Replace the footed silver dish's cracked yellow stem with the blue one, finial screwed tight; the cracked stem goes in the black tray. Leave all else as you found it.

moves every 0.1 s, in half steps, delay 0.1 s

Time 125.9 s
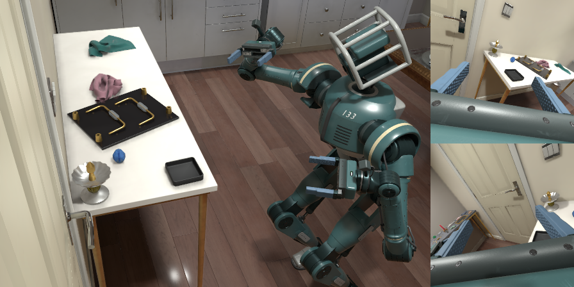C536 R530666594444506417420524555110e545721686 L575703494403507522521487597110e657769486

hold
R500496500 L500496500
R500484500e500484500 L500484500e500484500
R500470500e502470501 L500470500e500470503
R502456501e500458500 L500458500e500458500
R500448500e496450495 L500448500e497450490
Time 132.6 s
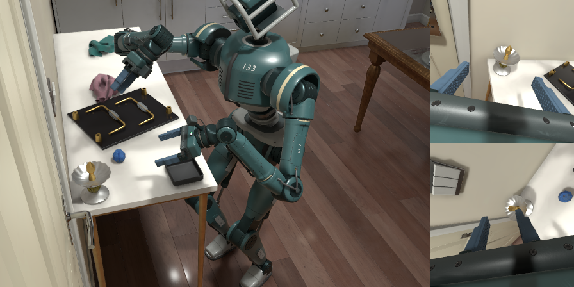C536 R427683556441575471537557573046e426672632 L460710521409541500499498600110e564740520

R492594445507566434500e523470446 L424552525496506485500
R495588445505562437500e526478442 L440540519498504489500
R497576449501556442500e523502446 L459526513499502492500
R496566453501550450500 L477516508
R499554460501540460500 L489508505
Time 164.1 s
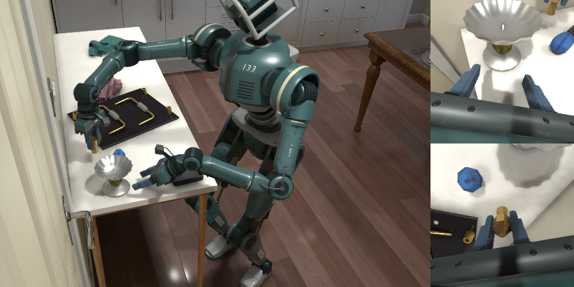C536 R400748569500600500459500409027e424689640 L446752535416554507525527593065e564742522

R501540498 L517468497438550491500e489442439
R500528500 L516470494440550492500e488444448
R500520500 L516468494439552494500
R500516500 L513468495440552492500
R500508500 L502470497442548492500
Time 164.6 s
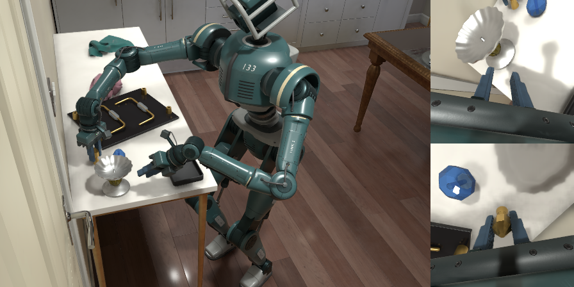C536 R400757569500600500459500409027e424692639 L450743534425565510562565543030e560726508

L488474499447544492500
L470482501461536492500
L459488503475526494500
L463494504483516496500
L476496503492508497500
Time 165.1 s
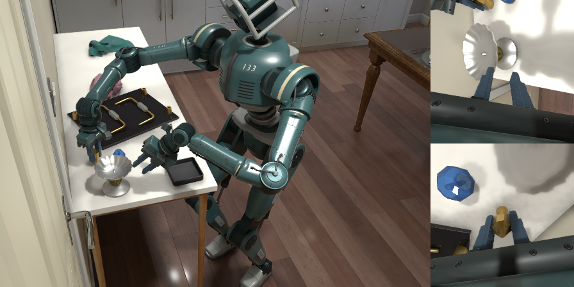C536 R400757569500600500459500409027e424692639 L444738534433574508573568495030e549716505

hold
L496500499500500500500
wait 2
R500504500
R500502500500500500519
hold
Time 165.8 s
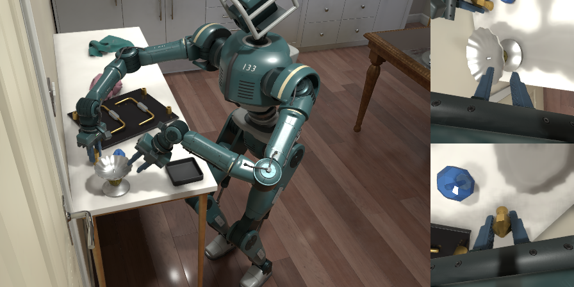C536 R400757569500600500459500409027e424692639 L442737534434574508574567492030e547715506

hold
hold
R502498501 L500502500500500500486
R500490503 L496506499
R499478502 L488512499
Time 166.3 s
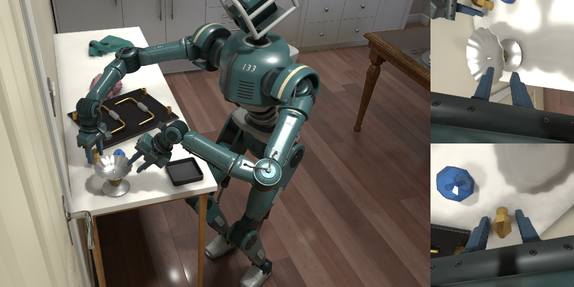C536 R401757569500600500459500409046e424692640 L442738534434574508574567492025e547715506

R498458499 L483518500
R501438498500502500519 L480522501
R507426497497510498500 L483520500
R513426495491520496500 L484516501
R525448493480540493500
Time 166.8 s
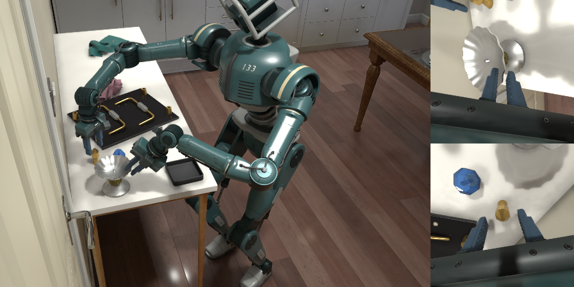C536 R401743569501600497455498411062e423686642 L438742534434574508574567492016e544717508

R534474490472558491500 L497502500500500500484
R539490490468568487500 L500500500
R541492487466572486500
R541490487465572488500
R538490488465572488500
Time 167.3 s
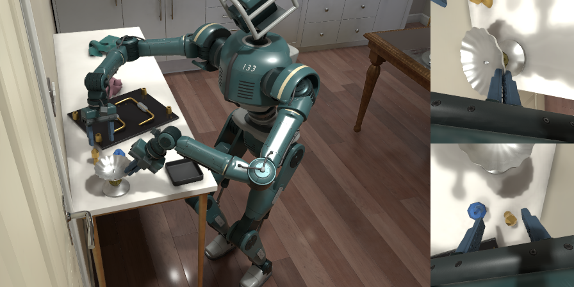C536 R411736566500595469414485451065e423689658 L437743534434574508574567492004e544717508

R537490489466572486500
R534490490466570486500
R533488491466568489500
R530488492469564488500
R525490493474554489500
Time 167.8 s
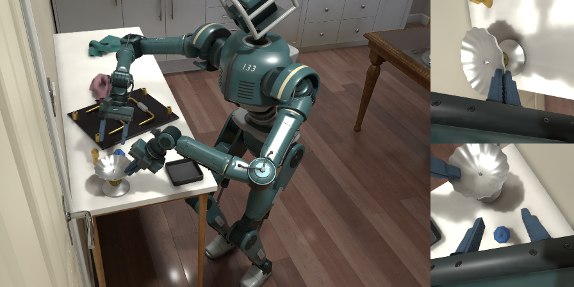C536 R420733563482582446402490517065e425693668 L437743534434575508574567492004e544717508

R518494495480544491500
R514496498485530494500
R508498499491518496500
hold
R500500500500502500500
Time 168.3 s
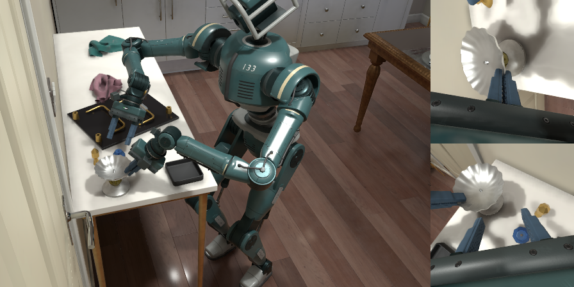C536 R424732562469575441411500546065e425696668 L437743534434575508574567492004e544717508

R500500500
hold
L500498500
L500490500
L500480500
L501466498499500502500
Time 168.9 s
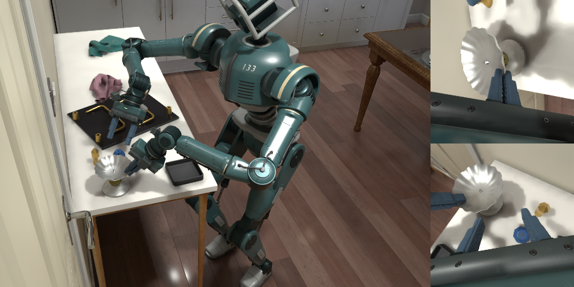C536 R424732562469575441411500547065e425696668 L437742534434575508574566492004e543716508

L502460494
L509464477
L517476458
L525488432
R501500498e498494499 L531494417
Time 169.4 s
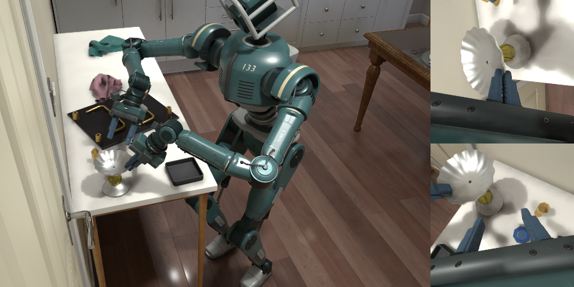C536 R424732562469575441411500547065e425696668 L440734528434575508574567492004e547712504

R500504493e499498492 L537498406
R501508484e497502483 L538498407
R503514468 L533498418
R504520452 L527498433
R505528437 L518498454
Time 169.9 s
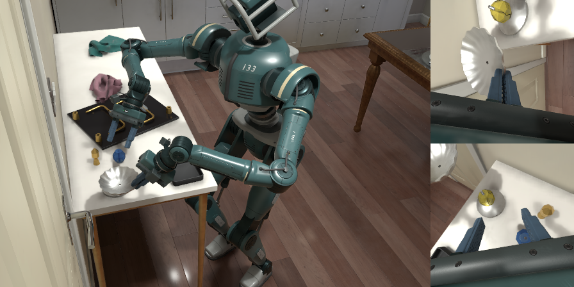C536 R424734557469575441411500547065e424697661 L449734505434574508574567492004e559710498

R504530427 L511500471
R505528433 L505500486
R505524445
R502516462
R502508477
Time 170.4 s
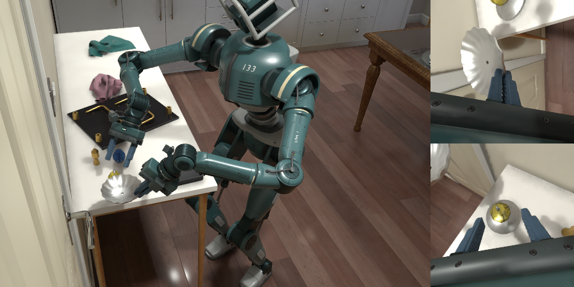C536 R425741540469575442411500547065e426702645 L451734499434575507574567492004e561709498

R500504490
hold
R500500500
hold
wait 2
R498502499500496500495
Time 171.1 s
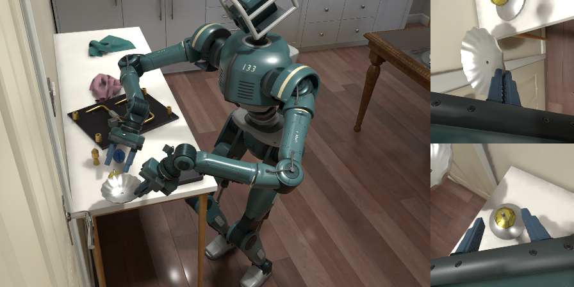C536 R425742538469575442411500547065e426702644 L451734499434575507574567492004e561709498

R497508498500492500500
R495516494500484500496
R494522491500476500500
R492528490500474500500
R494532488500476500500
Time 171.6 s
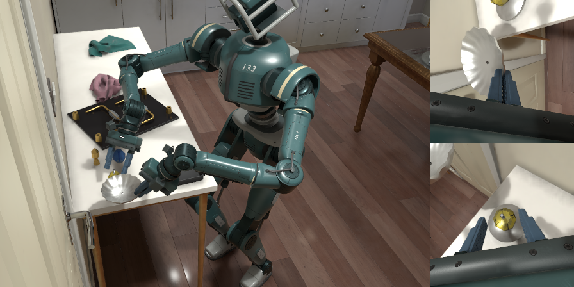C536 R424746537478575438406500534056e426703645 L451734499434575507574567492004e561709498

R496536488498484499500e502504497
R498534489
R499528494500498500500
R500520497500500500495
R500510497500500500500
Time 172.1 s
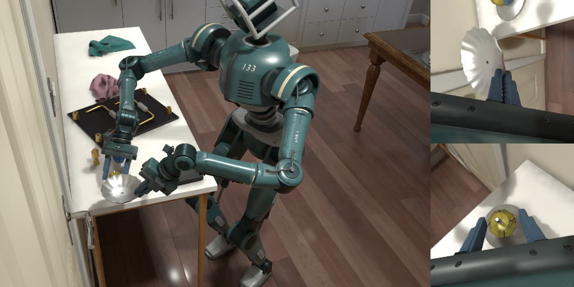C536 R423754534484575436403500524056e427705644 L451734499434575507574567492004e561709498

R500502500500500500495
R500500500500500500495
R500498500500500500495
R500500500500500500495
R500500500500500500495
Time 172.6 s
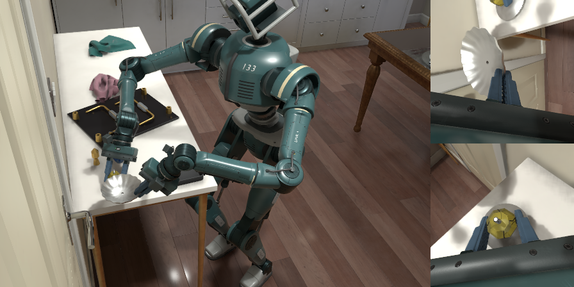C536 R423755534484575436403500524042e427705644 L451734499434575507574567492004e561709498

hold
hold
R500500500500500500495
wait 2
R500490500
R500476500
R500454500
R499438502
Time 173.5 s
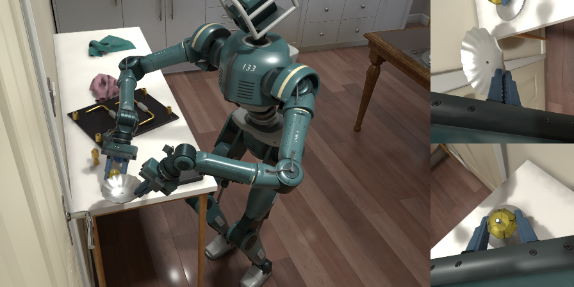C536 R423750534484575436403500524042e426703644 L451734499434575507574567492004e561709498

R499432502
R502432501
R517442507
R537456514502502501500
R564484523e497492508
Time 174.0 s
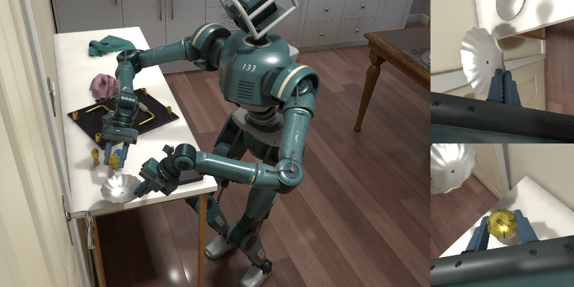C536 R427734536484575436403500525042e424697645 L451734499434575507574567492004e561709498

R588508532500502500500e500506510
R598522537498504499500e503520510
R600522538
R603522538500502500500
R603522538502504501500
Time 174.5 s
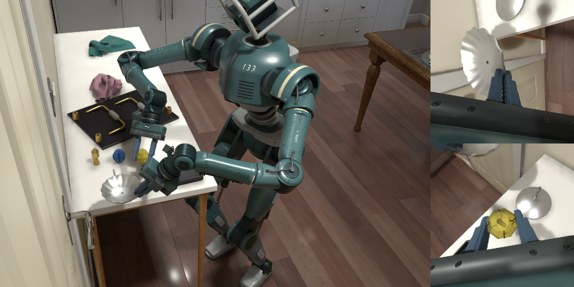C536 R452739545482575436404500528042e426702645 L451734499434575507574567492004e561709498

R600522538
R600522538501502498500e517534465
R598528537500502497500e523538460
R589534533500504500500e529546459
R558548521e525542478
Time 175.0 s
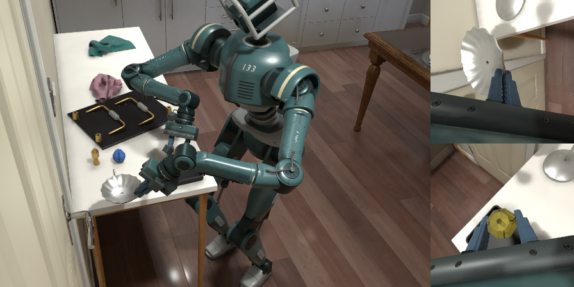C536 R478746555480575437405500531042e431713636 L451734499434575507574567492004e561709498

R528558509
R508552503
R502536501
R500524500e494492498
R499518502e488474489
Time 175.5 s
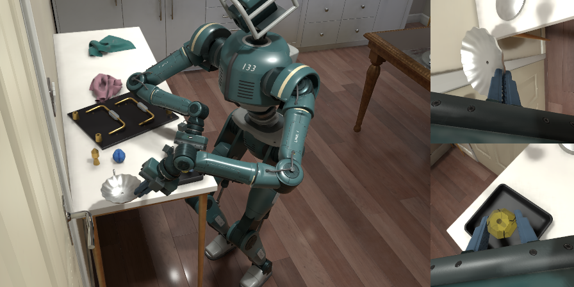C536 R482758556479575437405500531042e434718636 L451734499434575507574567492004e561709498

R498510499e490478490
Re495490497
R502500501
hold
hold
R500502500e495492497
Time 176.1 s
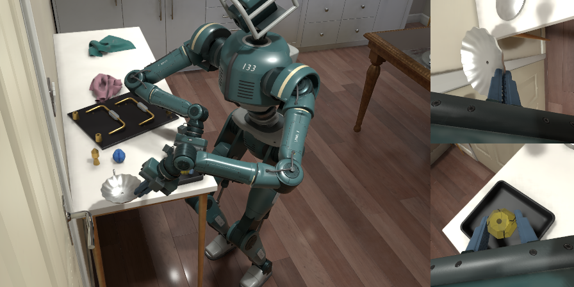C536 R482759556479575437405500531042e433715635 L451734499434575507574567492004e561709498

R499504502e495486494
R499506502e496490495
hold
hold
R499502502
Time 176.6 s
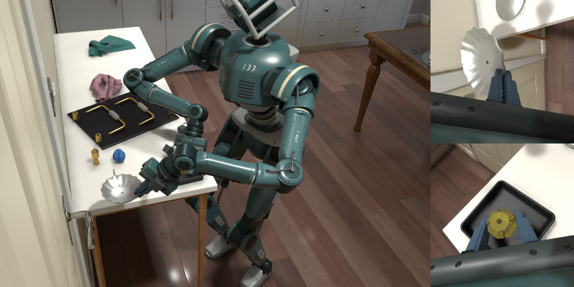C536 R482759556479575437405500531042e432713634 L451734499434575507574567492004e561709498

R500500500500500500513
R500500500500500500500
hold
hold
R500498500
R500490500
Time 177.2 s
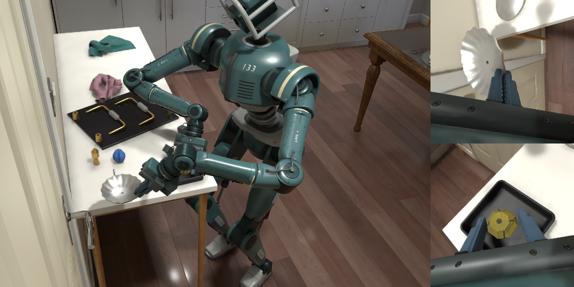C536 R482759556480575437405500531055e432713634 L451734499434575507574567492004e561709498

R500478500
R500458500
R494442501500502500507
R468442507500508500500
R436452514500516500500e476458534
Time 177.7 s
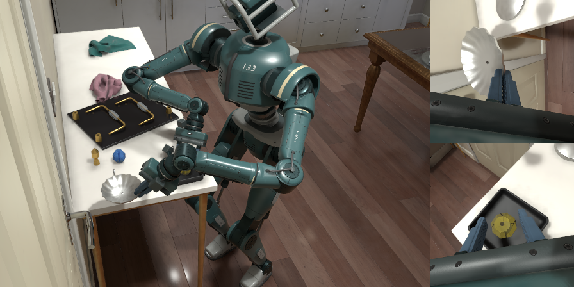C536 R481749556479575437405500532060e430707634 L451734499434575507574567492004e561709498

R412474521500522500500
R401492523500526500500
R395502524502528501500
R392504525500530500500
R392504525500530500500e492482563
